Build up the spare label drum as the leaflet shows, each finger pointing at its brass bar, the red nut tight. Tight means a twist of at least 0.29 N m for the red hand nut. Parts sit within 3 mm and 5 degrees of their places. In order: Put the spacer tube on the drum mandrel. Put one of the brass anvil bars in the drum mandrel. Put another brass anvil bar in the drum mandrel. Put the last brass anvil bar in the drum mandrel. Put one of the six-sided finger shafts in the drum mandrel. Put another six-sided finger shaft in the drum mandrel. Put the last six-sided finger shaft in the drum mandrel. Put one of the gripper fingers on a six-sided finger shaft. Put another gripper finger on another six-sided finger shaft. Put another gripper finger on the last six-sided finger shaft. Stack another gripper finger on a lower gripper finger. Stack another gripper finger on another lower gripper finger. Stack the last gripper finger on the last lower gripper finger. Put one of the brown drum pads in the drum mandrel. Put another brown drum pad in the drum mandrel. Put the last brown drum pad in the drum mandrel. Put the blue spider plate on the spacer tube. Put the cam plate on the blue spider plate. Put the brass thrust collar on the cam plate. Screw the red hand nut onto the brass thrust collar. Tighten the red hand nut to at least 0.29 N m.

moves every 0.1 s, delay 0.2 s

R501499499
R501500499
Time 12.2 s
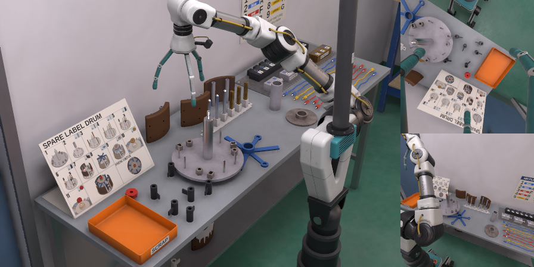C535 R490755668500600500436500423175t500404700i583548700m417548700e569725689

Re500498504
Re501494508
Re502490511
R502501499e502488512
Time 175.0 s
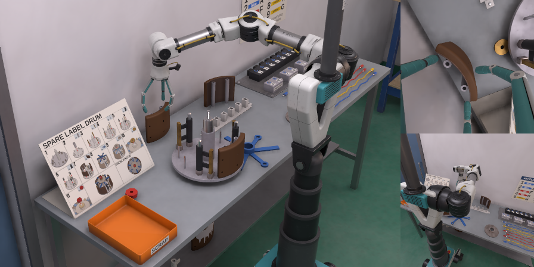C535 R464839777500600499492499400096t500430699i521513700m440535700e555748778

R501515499t500506500i496498500m504497500
R501517499500500501500t500506500i496498500m504498500
R501517498t500506500i496498500m504498500
R502515497t500506500i496497500m504498500
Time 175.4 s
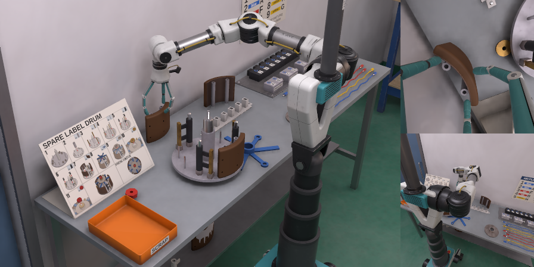C535 R464844778500600500492500400084t500438699i516509699m445532700e555750779

R503512496t500506500i496497500m504498500e498506499
R503508496t500501500i496498500m504498500
Ri496498500m500499500
Ri496498500m499500500
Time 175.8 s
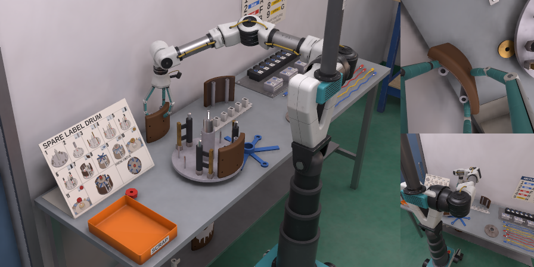C535 R465849778499600499492499400072t500444699i511506699m449530699e555753779

Ri495497500
Rt500504500i496498498m505498500
Rt500512500i489493495m515492500
Rt500519499i481489490m524487498
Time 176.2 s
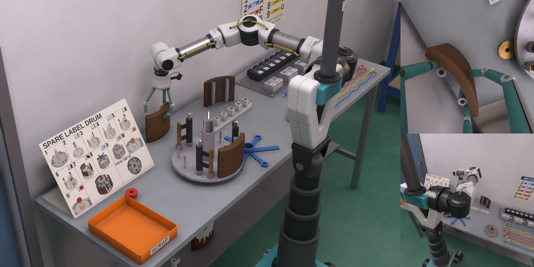C535 R465850777499600500492500400070t500444699i508504700m449529699e555752779

Rt500521498i478487489m525486497
Rm523486497
hold
Rt500518499
R500498498
R500491498
R500480498
R499462497500501500500
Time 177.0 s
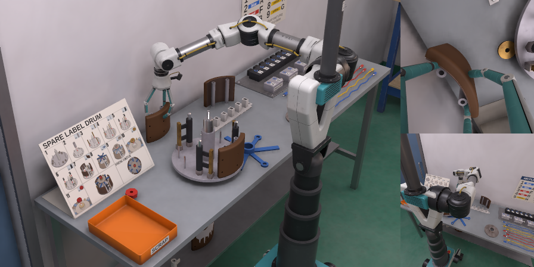C535 R465850777500600499492499400064t500447699i507504699m453528699e555752779

R499448494501504500500e501475496
R497437484501513500500e498467489
R494433473500522500500e496463481
R492435460500533500500
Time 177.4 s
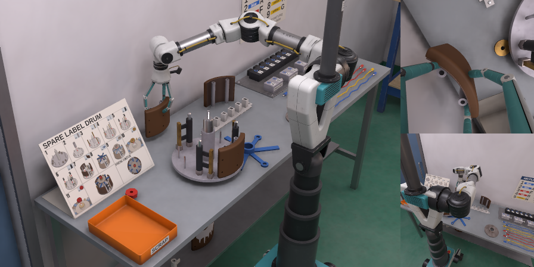C535 R465841776499600499490499400064t500447699i506504699m453528699e556747780

R491441452500541500500
R493450447500546500500e491470467
R497458446500549500500e492471467
R501466446500549500500e495472469
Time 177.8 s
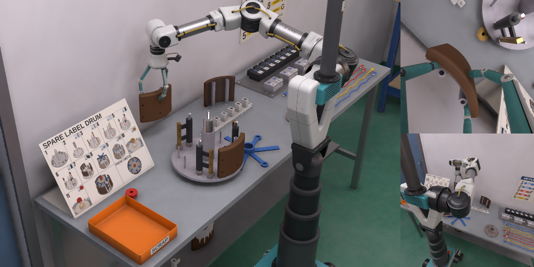C535 R462817763499600500451500413064t500447699i506504699m453528699e554732769

R505471447500550500500e498473471
R509476448500549500500e501473473
R513480450500550500500e504472474
R518484451500550500500e506474479
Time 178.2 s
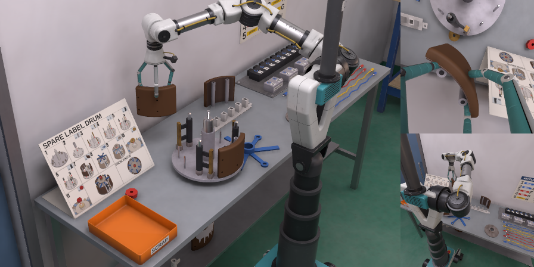C535 R462805745499600500411500455064t500447699i506504699m453528699e553721759

R521488451500550500500e507478485
R526493452500549500500e508480490
R528498454500548500500e509483494
R529507460500544500500e508487496
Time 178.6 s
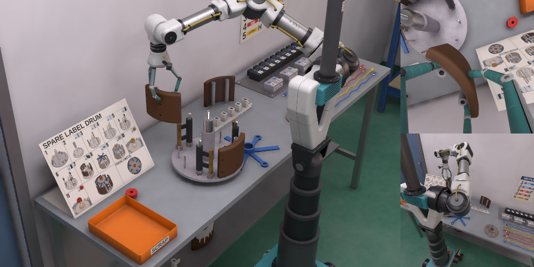C535 R468800728500600501401500513064t500447699i506504699m453528699e556711753

R527516466499537500500i480487490e504495501
R519528477499525500500e498504503
R511538488499514500500
R504542495
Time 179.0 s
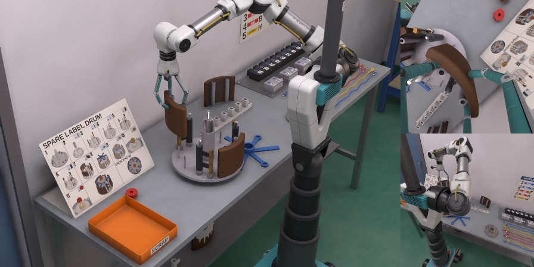C535 R478804714500600501419499559064t500447699i506504699m453528699e558708752

R502540498
R501531499
R501521499
R501511499e496505497
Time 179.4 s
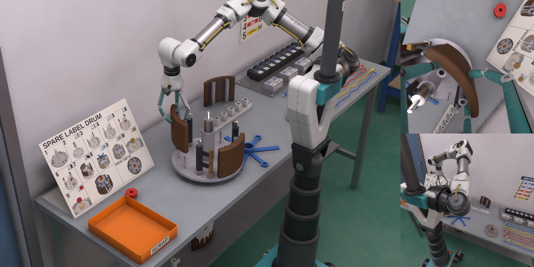C535 R479816713500600500424500566064t500447699i506504699m453528699e556712753

hold
hold
hold
hold
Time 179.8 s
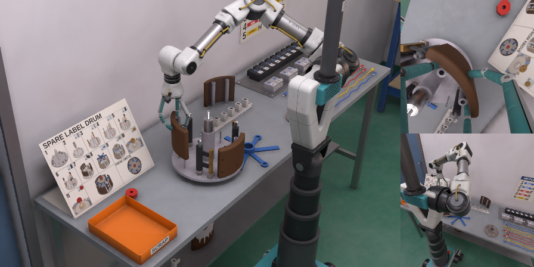C535 R479822713500600500424500565064t500447699i506504699m453528699e554714753

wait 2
R501502500500499501500
R502505501500498501500
R502508501
R502509501
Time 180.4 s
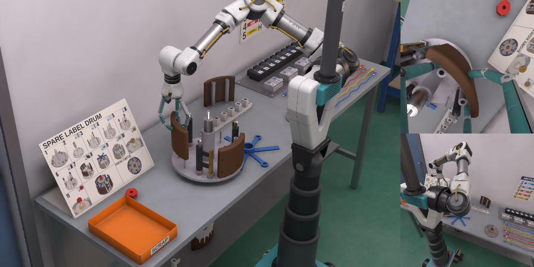C535 R479823713499600500424500565064t500447699i506504699m453528699e554714753

R501515500
R501522499e493517506
R500531499e491525510
R500535499i481486490m522485497e490527509
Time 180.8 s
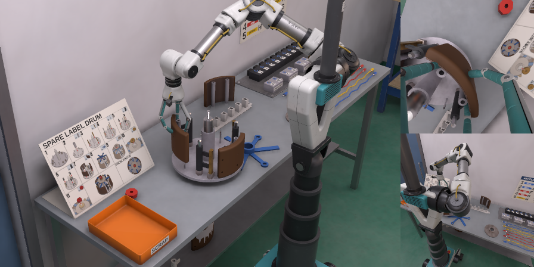C535 R480827713499600500423499564064t500447699i507504699m453528699e554716754

R501529499e492523507
R501520498e494519506
R501510499e497512505
R501503499500500501500
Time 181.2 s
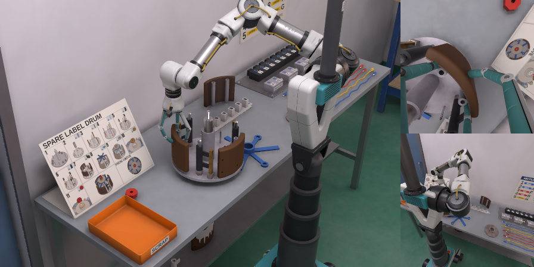C535 R479839713499600500423500564064t500447699i507504699m453528699e551724756

hold
hold
hold
Rt500487500i504502499m489506500
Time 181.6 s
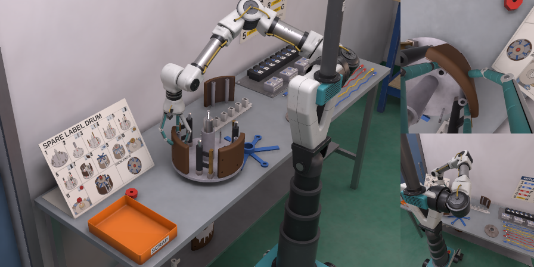C535 R480840713499600500423499564064t500447699i507504699m453528699e550726758

hold
Rt500487499i504503499m489507499
Rt500487499i505503499m490508499
R500500499t500489499i507504501m495504500
Rt500495500i508505501m499501500
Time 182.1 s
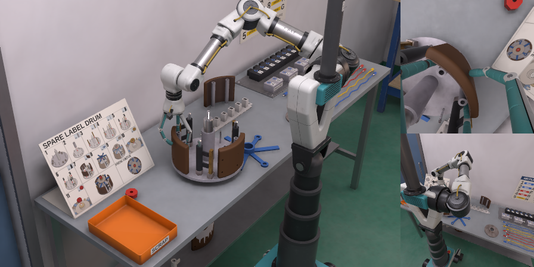C535 R480840713499600500423499564084t500433698i511506698m442533699e550726758

Rt500505501i507504501m504499501
Rt500507501m507497501
Rt500506501m508497502
Rm507497501
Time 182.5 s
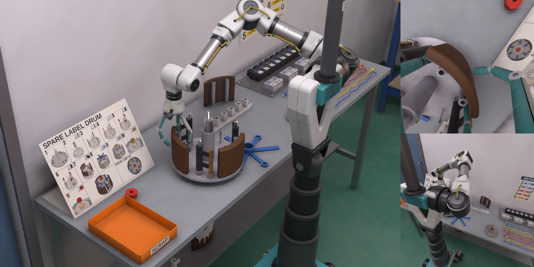C535 R479841713498600500423499564097t500427698i519511699m439535699e550726758

Rm503499500
Rm498502499
Rm493505498
R501498499m489507498
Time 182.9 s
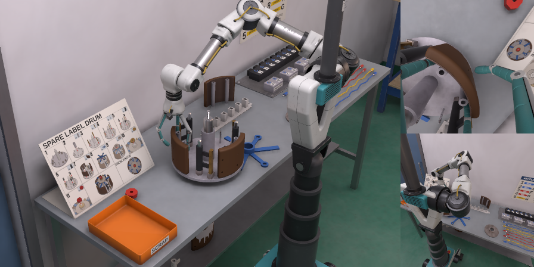C535 R479841713498600500423499564090t500433699i521512699m446532700e550726757

R503496500m488507497
R504491500m491505498
R503485500m501499501
R502478500m507496502
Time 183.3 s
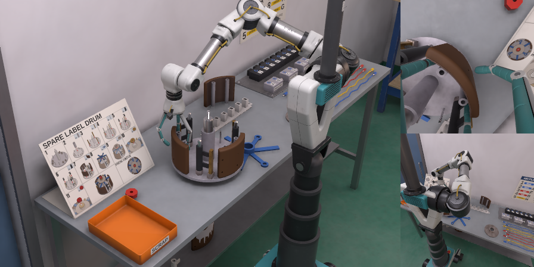C535 R480840713498600500423499564100t500433699i521512699m433539697e551725758

R501472501t500499500i500500501m507495502
R502468506t500498500m504497501e509486505
R503470520500498500500e512487513
R504473536500496500500e517489523
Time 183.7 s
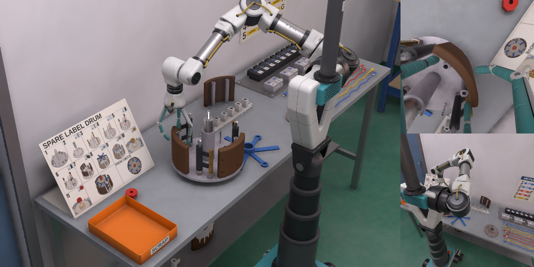C535 R480833714498600500423499564095t500432699i521512699m439535699e552723759

R506480553500494499500e520497534
R507485565500493499500e524500540
R510490572500492499500e526503542
R512493573500491500500e527504541
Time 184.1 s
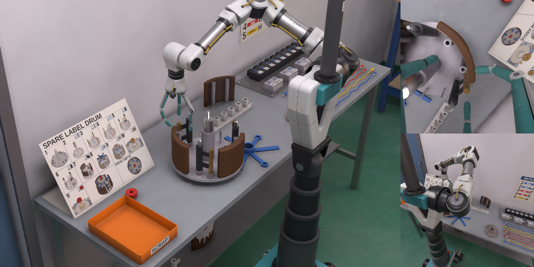C535 R482824727498600499420499560095t500431699i521512700m440535700e558718766

R514496573501491500500
R516497572501492500500
R517499572501492500500e529510536
R519500571500492499500e529510533
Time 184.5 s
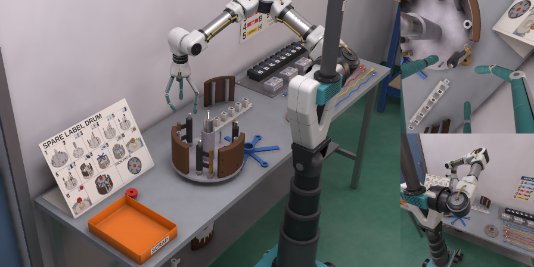C535 R486822756498600499414499550095t500431699i521512700m440535700e571720784

R520501570500492499500e529512531
R522502570500492500500e529512529
R524504570501491500500e531513528
R526505569501491500500e530514526
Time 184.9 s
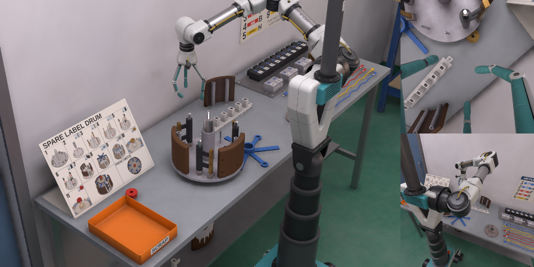C535 R492822778499600499410500543095t500431699i521512700m440535700e579722793

R528506568501492499500e529515524
R529506567501492499500e528516522
R530506566501492500500e527515520
R532508565500492500500e528515518
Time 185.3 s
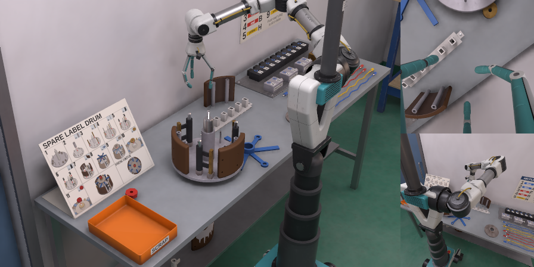C535 R502825806499600499405500532095t500431699i521512700m440535700e592728804

R533509565500492500500
R535511564501492500500
R536513562501492500500
R536515558501492499500e519518511
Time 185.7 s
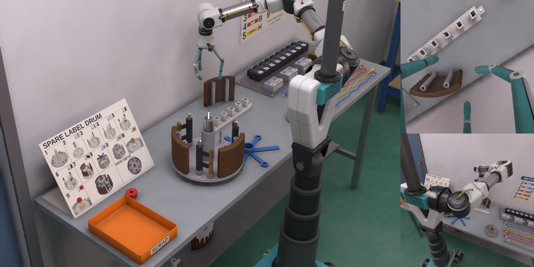C535 R512828827499600498403500524095t500431699i521512700m440535700e600731809

R532516551501493499500e515517508
R526518540501494499500e509516506
R517519525e504516505
R509517512e500513503
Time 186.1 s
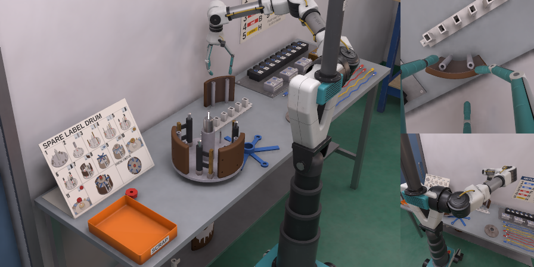C535 R525834849500600499401500514095t500431699i521512700m440535700e608739814

R503512503e499509501
hold
hold
hold
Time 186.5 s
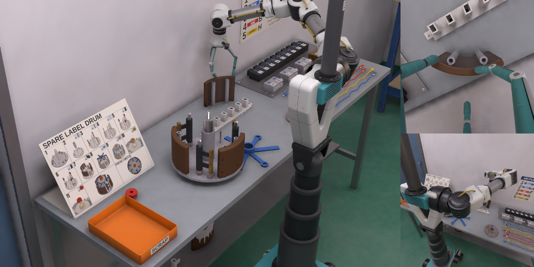C535 R527839852500600499401500512095t500431699i521512700m440535700e608742815

Ri512507500m510494500
Ri520512503m520488501
Ri520512502m520488500
Ri520512501m518490500
Ri517510498m516491499
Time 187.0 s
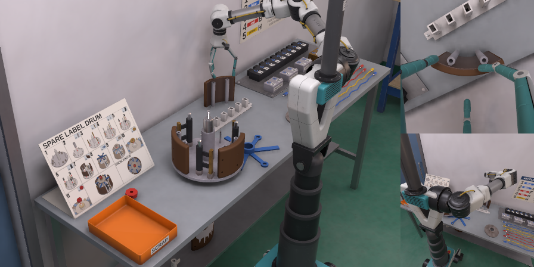C535 R527840852500600499401500513096t500431699i536521702m454526700e608742815

Ri516509498m515492500
Rm511494500
hold
Rm503498500
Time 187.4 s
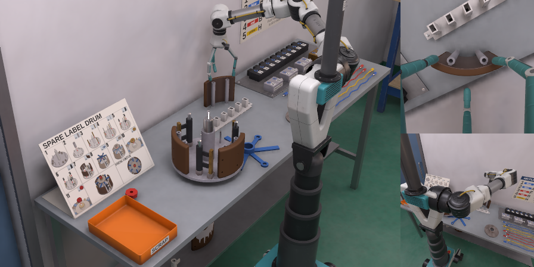C535 R527840852500600499401500513097t500431699i555532701m472516700e608742815

hold
hold
R500503499t500505500i497498499m505497500
R499508499501499500500
R499513499t500505500i497498500m505497500
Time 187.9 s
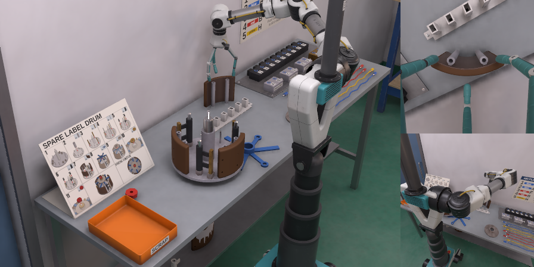C535 R527840852500600499401500513095t500431699i560534700m479512700e608742815

R499515499t500505500i495497500m505497500
R500516498t500505500m505497500
R500516498t500505500i496498500m505497500
R499514500t500505500i495497500m505497500
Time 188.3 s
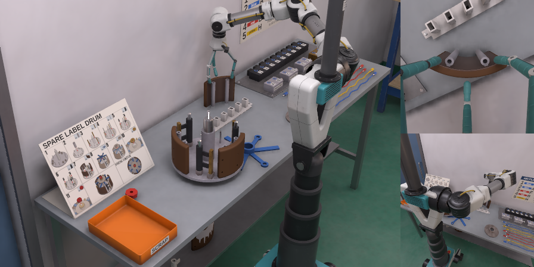C535 R527844853500600500401500512080t500439699i554531699m486508700e607745815

R498512502t500505500m501500500
Rt500501500i496497500
Rt500505500i495497500m506497498
R500500499t500512500i486492500m515491494
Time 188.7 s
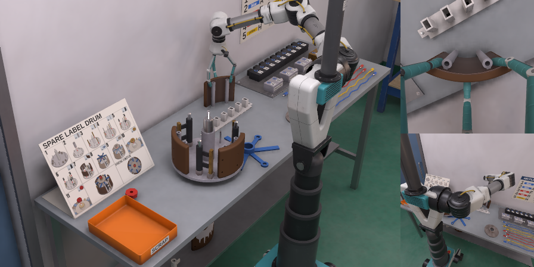C535 R527849853500600500401500512072t500442699i550529699m490506700e606747815

Rt500520499i477488498m522487490
Rt500520498i476487497
hold
Ri477486498
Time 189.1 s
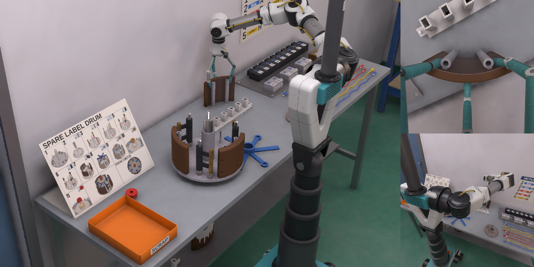C535 R526850853500600500401500512066t500445699i548527699m493504699e606748815

Ri478486498m519487491
Ri478485498
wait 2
R500491498e499497499
R500482495500501500500e502492499
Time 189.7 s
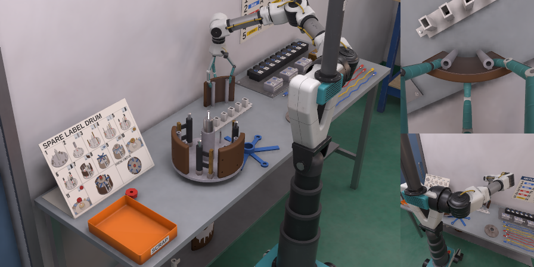C535 R526850853500600500401500512064t500446699i547528699m494504699e606748815

R499471485500503500500e504484499
R499464472500505500500e510477498
R497460456500507500500e511472497
R496459445500509500500
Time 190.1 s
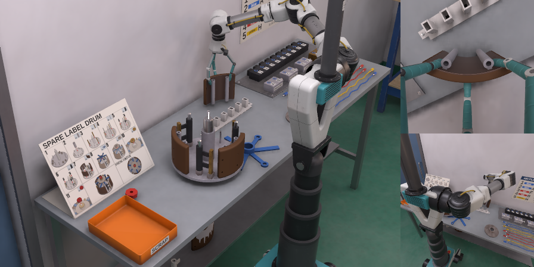C535 R526843850500600500401500515064t500446699i547528699m494504699e608742815

R495460437500511500500
R495462434499512500500
R495464433499512500500i479485497e504474492
R495466432499512500500e499473490
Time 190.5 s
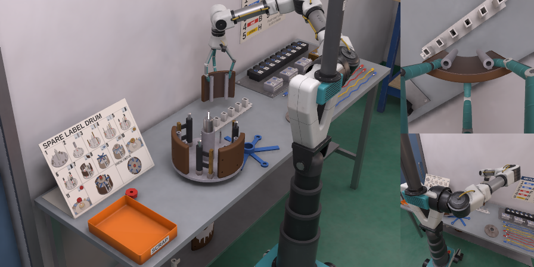C535 R525831833499600501403499525064t500446699i547527699m494504699e612734814

R495468431500512499500e496473488
R495469430499512499500e493474487
R495470430499512500500e491474485
R495471430499512500500e490474484
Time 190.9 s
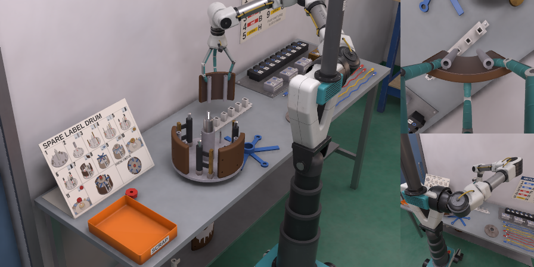C535 R523820809499600501408499538064t500446699i547527699m494504699e612724810

R495473429499512500500e487475482
R495474429499512500500e484475480
R495478431500512500500
R495482435500512500500
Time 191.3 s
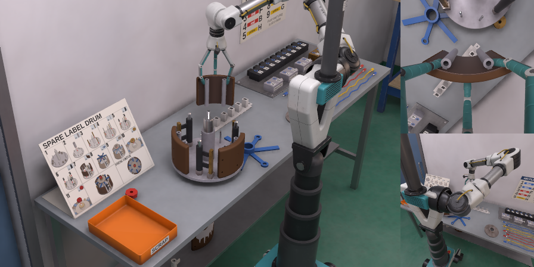C535 R521810782499600500415499553064t500446699i547527699m494504699e607712802

R496490446499510500500
R497499458499507500500
R499514476499504500500e487500494
R500527488e488507499
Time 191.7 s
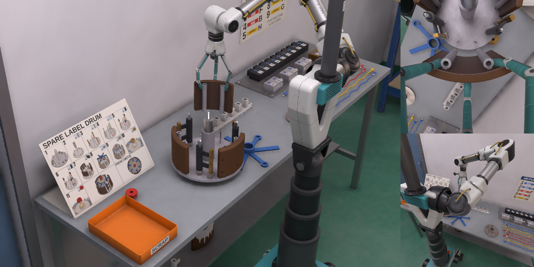C535 R519806763499600500423499563064t500446699i547527699m494504699e601706795

R500535496
R500535499
R501528499
R501519499
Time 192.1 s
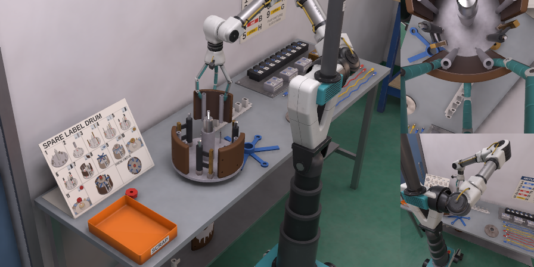C535 R519815760500600500424500565064t500446699i547527699m494504699e597707795

R501509498
R500503498
hold
hold
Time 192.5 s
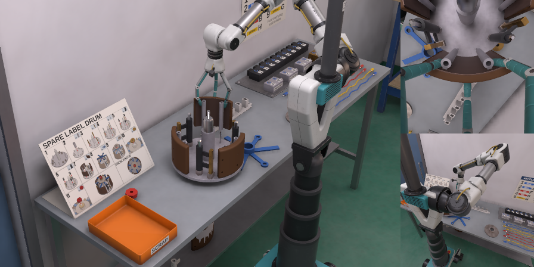C535 R519822760499600500423500564064t500446699i547527699m494504699e595711796

hold
R500501498501500500500
R500505498502500500500
R500508498
R500510499i479484497m518487490
R500516499e493506500
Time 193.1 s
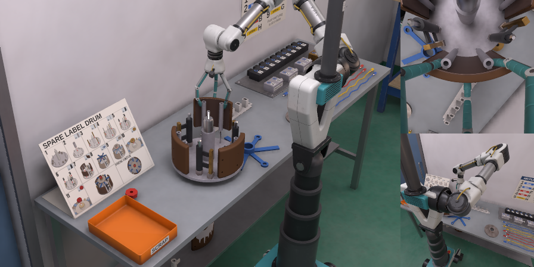C535 R519823760499600501423499564064t500446699i547527699m494504699e594711796

R500523498
R500530498
R500533498
R501527499
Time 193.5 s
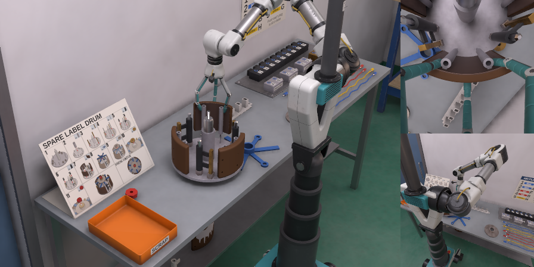C535 R519829760500600502423499564064t500446699i547527699m494504699e591713796

R501519499500500500500
R500508498
hold
hold
